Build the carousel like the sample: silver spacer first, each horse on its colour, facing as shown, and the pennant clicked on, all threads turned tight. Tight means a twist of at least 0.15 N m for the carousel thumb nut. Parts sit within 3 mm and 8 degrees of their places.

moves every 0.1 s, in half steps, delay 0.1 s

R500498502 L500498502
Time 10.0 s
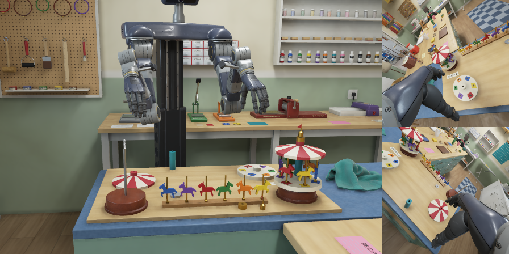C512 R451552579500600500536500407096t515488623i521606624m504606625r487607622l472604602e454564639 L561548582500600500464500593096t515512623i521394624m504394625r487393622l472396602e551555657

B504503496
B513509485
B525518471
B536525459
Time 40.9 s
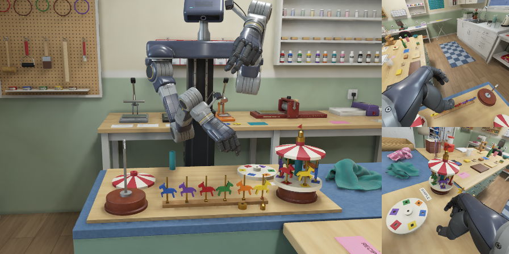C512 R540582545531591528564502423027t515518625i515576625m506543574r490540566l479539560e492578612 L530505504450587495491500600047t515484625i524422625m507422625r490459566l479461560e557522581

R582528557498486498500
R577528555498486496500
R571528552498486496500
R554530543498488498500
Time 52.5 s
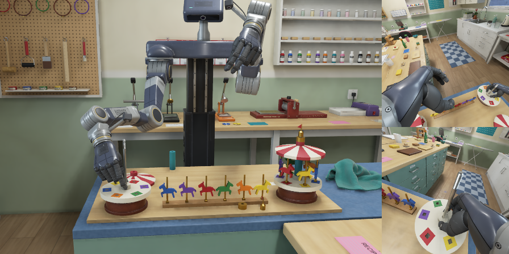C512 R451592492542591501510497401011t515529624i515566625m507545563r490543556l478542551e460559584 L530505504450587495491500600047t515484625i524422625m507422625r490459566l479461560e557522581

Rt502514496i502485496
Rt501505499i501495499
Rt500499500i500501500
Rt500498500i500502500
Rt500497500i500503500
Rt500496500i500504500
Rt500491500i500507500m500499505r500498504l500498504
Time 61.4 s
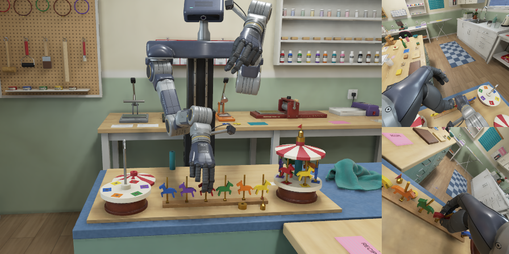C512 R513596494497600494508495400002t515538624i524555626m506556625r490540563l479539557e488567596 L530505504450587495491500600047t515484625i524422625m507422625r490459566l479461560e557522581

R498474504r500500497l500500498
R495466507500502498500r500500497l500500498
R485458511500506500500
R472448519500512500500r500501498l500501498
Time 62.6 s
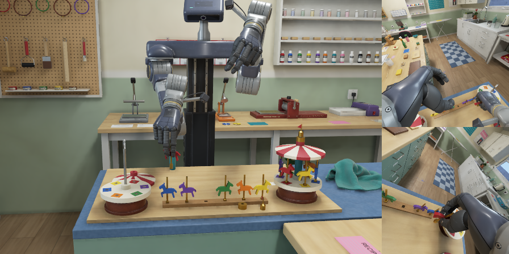C512 R483571505496600495482494402002t515538624i524555626m506556625r490542557l478542551e483569595 L530505504450587495491500600047t515484625i524422625m507422625r490459566l479461560e557522581

R403520499500512502500
R416522500500510500500
R436518500500508500500
R458518500
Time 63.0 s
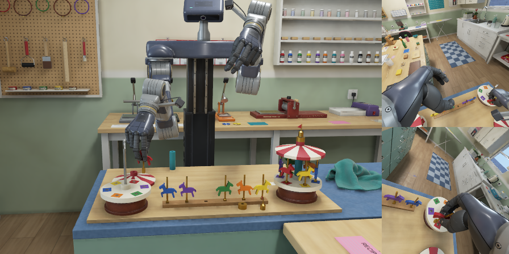C512 R462576505495600496473494404002t515538624i524555626m506556625r490542556l478542551e477571596 L530505504450587495491500600047t515484625i524422625m507422625r490459566l479461560e557522581

R480522502
R492520503
hold
hold
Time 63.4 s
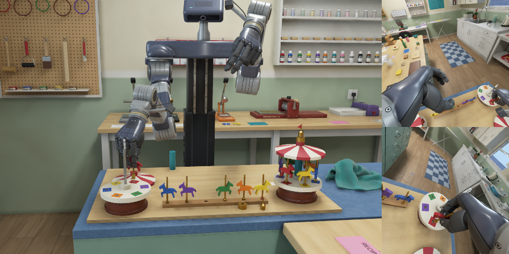C512 R455580505495600496472495404002t515538624i524555626m506556625r490542556l478542551e474572597 L530505504450587495491500600047t515484625i524422625m507422625r490459566l479461560e557522581

hold
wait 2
R504498502
hold
hold
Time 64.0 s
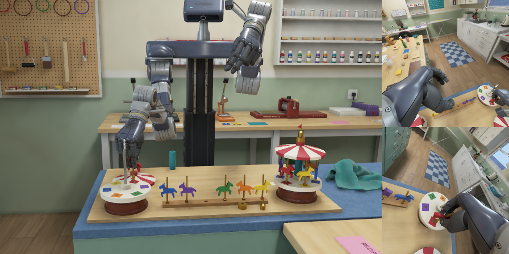C512 R456581505495600496472494404002t515538624i524555626m506556625r490542556l478542551e474573597 L530505504450587495491500600047t515484625i524422625m507422625r490459566l479461560e557522581

hold
R500500502498504500500
R500504502496510498500
R500506502496510498500
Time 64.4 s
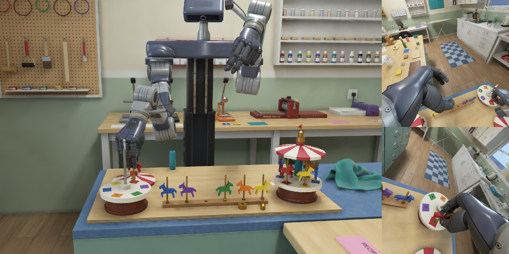C512 R456581505495600495470494405002t515538624i524555626m506556625r490542556l478542551e475573597 L530505504450587495491500600047t515484625i524422625m507422625r490459566l479461560e557522581

R500506502498506500500
R500506502
R500506504
R500506504
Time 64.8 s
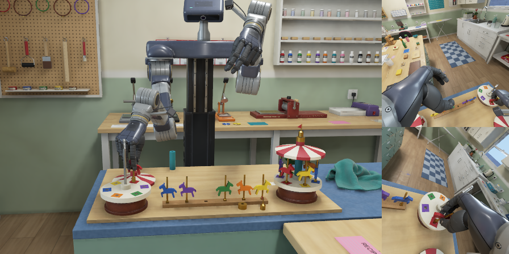C512 R456582505495600494466492406002t515538624i524555626m506556625r490542556l478542551e475574599 L530505504450587495491500600047t515484625i524422625m507422625r490459566l479461560e557522581

R500504502
R500506502
R500508502t503519493i497489495r500501499
hold
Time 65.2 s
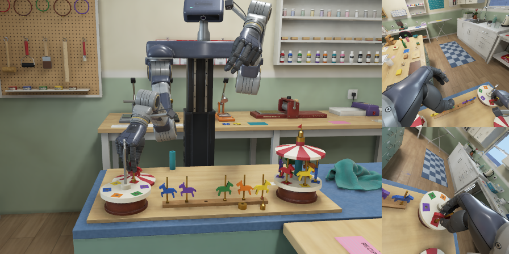C512 R456584505495600494466493406002t515538624i524555626m506556625r490542556l478542551e475574599 L530505504450587495491500600047t515484625i524422625m507422625r490459566l479461560e557522581

R502500502
hold
hold
hold
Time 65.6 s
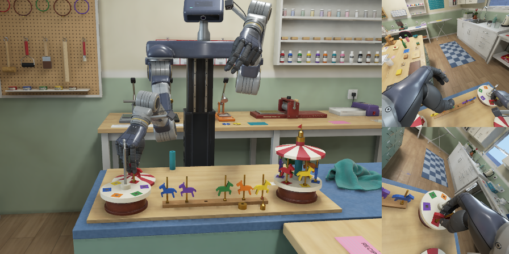C512 R456585505495600494466492406002t515538624i524555625m506556625r490543556l478542550e475575600 L530505504450587495491500600047t515484625i524422625m507422625r490459566l479461560e557522581

hold
hold
R498500502
hold
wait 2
